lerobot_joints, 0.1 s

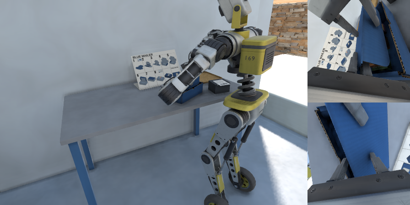R joints 89 14 -106 115 63 -81 16, 374 3 121, 34 0 -94, 94 1 34, 62. L joints 17 61 -56 122 29 -3 -58, 395 94 120, 57 -78 -26, -34 7 -94, 9. Torso joints 444. Base. Camera -431 1036 575, 69 -59 -42, -68 -73 -8
{"right_j1.pos": 89.3, "right_j2.pos": 13.7, "right_j3.pos": -105.6, "right_j4.pos": 115.0, "right_j5.pos": 63.0, "right_j6.pos": -81.0, "right_j7.pos": 15.6, "right_grip.pos": 56, "left_j1.pos": 16.7, "left_j2.pos": 61.5, "left_j3.pos": -56.2, "left_j4.pos": 121.7, "left_j5.pos": 28.5, "left_j6.pos": -2.6, "left_j7.pos": -58.2, "left_grip.pos": 8, "t1.pos": 444.3, "forward.pos": 0.0, "left.pos": 0.0, "turn_left.pos": 0.0}

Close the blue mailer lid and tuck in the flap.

{"right_j1.pos": 88.8, "right_j2.pos": 14.1, "right_j3.pos": -104.6, "right_j4.pos": 114.0, "right_j5.pos": 66.9, "right_j6.pos": -80.4, "right_j7.pos": 13.7, "right_grip.pos": 61, "left_j1.pos": 16.2, "left_j2.pos": 61.3, "left_j3.pos": -56.1, "left_j4.pos": 121.2, "left_j5.pos": 28.2, "left_j6.pos": -2.1, "left_j7.pos": -58.4, "left_grip.pos": 15, "t1.pos": 446.0, "forward.pos": 0.0, "left.pos": 0.0, "turn_left.pos": 0.0}
